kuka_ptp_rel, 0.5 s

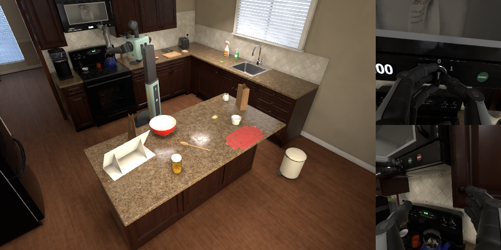R joints 25 -9 43 129 -60 -35 116, 621 -338 1435, 96 9 25, 9 -100 0, 105, tips 0 -63 145, 23 61 147, 0 61 146, -23 61 146. L joints 69 -6 -27 75 -13 -48 124, 818 -99 1581, 90 -43 0, -43 -90 1, 16, tips 0 14 143, 23 -10 146, 0 -19 146, -23 -6 146. Torso joints 927. Base. Camera -1991 2426 2303, 37 -72 -59, -89 -46 0

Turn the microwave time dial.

R: PTP_REL {A1 0.04, A2 0.10, A3 0.05, A4 -0.06, A5 -0.04, A6 0.03, A7 0.10}
R: GRIP(105.6)
L: PTP_REL {A1 6.62, A2 7.75, A3 -12.39, A4 -0.74, A5 -4.19, A6 2.65, A7 -14.24}
L: GRIP(0.8)
L: SET_index({index_x 0.0, index_y 1.4, index_z -0.2})
